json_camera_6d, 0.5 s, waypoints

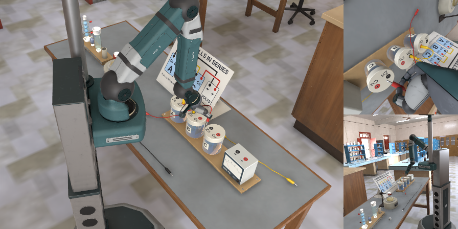R 170 13 1595, 78 57 27, -23 -15 96, 0, tips 18 35 106, 19 55 107, 7 45 63. Base. Camera 1293, 5 -72 -69
{"arm": {"position": [0.170, 0.013, 1.595], "rotation": [-0.588, 0.809, -0.009, -0.227, -0.155, 0.962], "gripper": 0.000, "thumb": [0.018, 0.035, 0.106], "index": [0.019, 0.055, 0.107], "middle": [0.007, 0.045, 0.063]}, "base": [0.000, 0.000, 0.000]}

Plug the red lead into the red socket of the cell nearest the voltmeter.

{"arm": {"position": [0.205, 0.028, 1.581], "rotation": [-0.431, 0.739, 0.518, 0.135, -0.515, 0.846], "gripper": 0.001, "thumb": [0.019, 0.048, 0.099], "index": [0.021, 0.044, 0.101], "middle": [0.007, 0.045, 0.063]}, "base": [0.000, 0.000, 0.000]}
